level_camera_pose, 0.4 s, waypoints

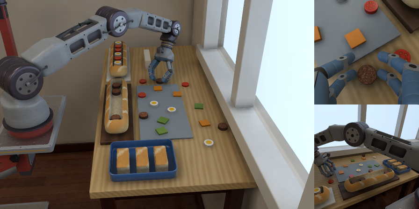R 9 751 1420, -24 82 -52, -91 0 42, 39, tips 18 -28 146, 18 28 147, -18 28 146, -18 -28 147. Base. Camera 779, 0 54 84, 100 0 0
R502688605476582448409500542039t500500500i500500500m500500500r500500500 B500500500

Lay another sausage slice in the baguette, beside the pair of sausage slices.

R502688605476582448409500542021t500509499i500490499m500491499r500509499
